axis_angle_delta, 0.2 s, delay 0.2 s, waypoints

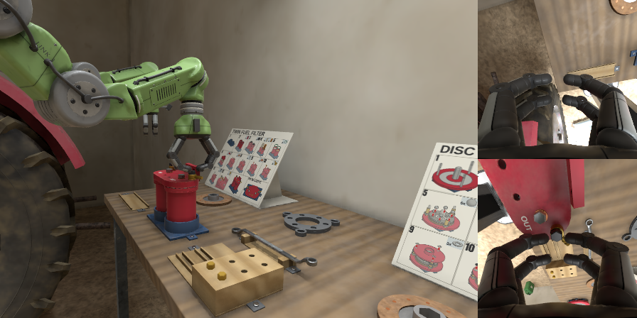R 494 -61 969, -3 -13 -99, 98 -18 0, 21, tips 18 -19 131, 18 18 130, -18 17 130, -18 -18 130. L 529 458 1032, 0 0 -100, -24 -97 0, 15, tips 19 15 131, 18 -16 131, -18 -15 131, -18 16 131. Base. Camera 195 -734 1109, 54 83 -14, 84 -54 2

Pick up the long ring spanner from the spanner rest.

right position: 0.0 -0.1 0.7; gripper: 2.2; thumb: 0.0 0.0 -0.1; index: 0.0 0.1 0.0; middle: 0.0 0.1 0.1; ring: 0.0 0.0 0.0
left position: 0.0 0.0 0.0; gripper: 1.5; thumb: 0.0 0.0 0.0; index: 0.0 0.0 0.0; middle: 0.0 0.1 0.0; ring: 0.0 -0.1 0.0
base: 0.0 0.0 0.0
